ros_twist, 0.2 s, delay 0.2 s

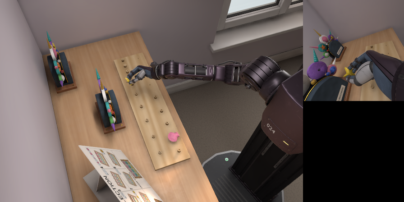R 308 -603 133, 91 -12 -40, -23 -94 -25, 13, tips 12 20 104, 21 46 106, 5 46 106, -9 36 47, -18 35 43. Base. Camera 693 114 1215, -31 -44 -84, -82 57 0

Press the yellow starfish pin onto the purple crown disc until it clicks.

twist: {linear: {x: 0.121, y: -0.033, z: 0.036}, angular: {x: 0.09, y: -0.62, z: -0.34}}
gripper: {position: 0.000}
thumb: {thumb_x: 0.000, thumb_y: 0.000, thumb_z: 0.000}
index: {index_x: 0.000, index_y: 0.000, index_z: 0.000}
middle: {middle_x: 0.000, middle_y: 0.000, middle_z: 0.000}
ring: {ring_x: 0.000, ring_y: 0.000, ring_z: 0.000}
little: {little_x: 0.000, little_y: 0.000, little_z: 0.000}
cmd_vel: {linear: {x: 0.000, y: 0.000}, angular: {z: 0.00}}
